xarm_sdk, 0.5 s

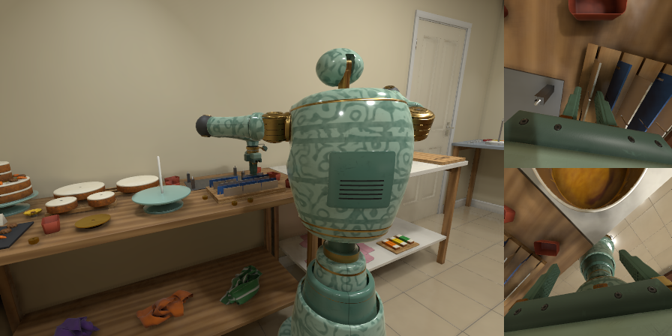R 349 7 1030, 0 0 -100, 0 -100 0, 110. L 413 357 906, -1 0 -100, -86 -51 0, 26. Base. Camera -807 244 1222, 97 10 -22, 9 -100 -3
right.set_servo_cartesian([348.7, 6.6, 1030.1, 180.0, 0.0, 0.0])
right.set_gripper_position(850)
left.set_servo_cartesian([412.6, 356.9, 906.1, 179.8, 0.3, -59.0])
left.set_gripper_position(203)
base.move(0.0, 0.0, 0.0)

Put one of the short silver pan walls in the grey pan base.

right.set_servo_cartesian([348.5, 6.5, 1030.2, 180.0, 0.0, 0.0])
left.set_servo_cartesian([412.0, 357.1, 886.4, 179.9, 0.2, -59.0])
